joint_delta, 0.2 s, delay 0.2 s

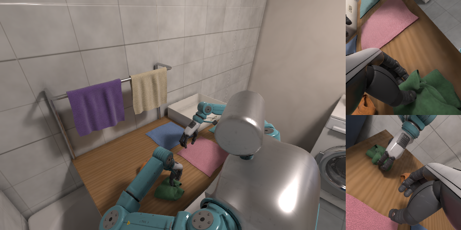R joints 86 61 -63 119 103 -65 -23, 458 -160 122, 2 9 -100, 21 97 9, 40, tips 15 19 124, 21 74 125, 4 74 125. L joints 78 27 -69 119 73 -83 0, 405 27 31, -2 21 -98, -9 97 21, 22, tips 15 -26 125, 21 -62 126, 4 -65 125. Torso joints 185. Base. Camera 30 456 762, 57 -64 -51, -75 -66 -1

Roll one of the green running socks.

R500500500500500500500499t500500500i500500500m500500500 L497508501505501501497483t500492500i500511500m500509500
